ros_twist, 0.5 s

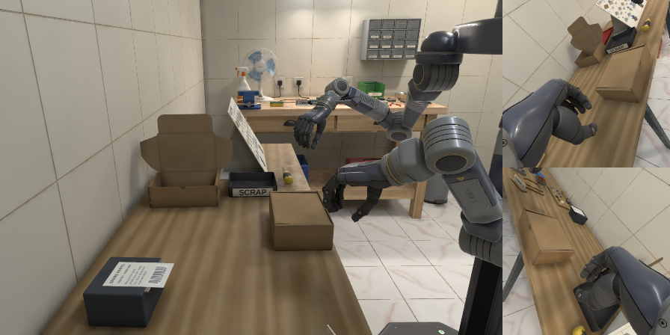R 444 -250 976, 19 21 -96, 68 68 28, 21, tips 15 29 125, 21 65 125, 4 65 125, -13 65 122, -27 67 109. L 443 250 976, 19 -19 -96, -68 68 -28, 26, tips 15 -26 124, 21 -67 125, 4 -67 125, -13 -68 122, -27 -70 109. Base. Camera 629 901 1289, 1 -95 -32, -100 -1 -1

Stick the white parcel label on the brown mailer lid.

right_twist: {linear: {x: -0.003, y: 0.000, z: 0.002}, angular: {x: -0.02, y: -0.01, z: 0.00}}
right_gripper: {position: 0.021}
right_thumb: {thumb_x: 0.000, thumb_y: 0.000, thumb_z: 0.000}
right_index: {index_x: 0.000, index_y: 0.000, index_z: 0.000}
right_middle: {middle_x: 0.000, middle_y: 0.000, middle_z: 0.000}
right_ring: {ring_x: 0.000, ring_y: 0.000, ring_z: 0.000}
right_little: {little_x: 0.000, little_y: 0.000, little_z: 0.000}
left_twist: {linear: {x: -0.003, y: 0.002, z: 0.001}, angular: {x: 0.00, y: -0.01, z: 0.00}}
left_gripper: {position: 0.026}
left_thumb: {thumb_x: 0.000, thumb_y: 0.000, thumb_z: 0.000}
left_index: {index_x: 0.000, index_y: 0.000, index_z: 0.000}
left_middle: {middle_x: 0.000, middle_y: 0.000, middle_z: 0.000}
left_ring: {ring_x: 0.000, ring_y: 0.000, ring_z: 0.000}
left_little: {little_x: 0.000, little_y: 0.000, little_z: 0.000}
cmd_vel: {linear: {x: 0.101, y: -0.036}, angular: {z: -0.146}}
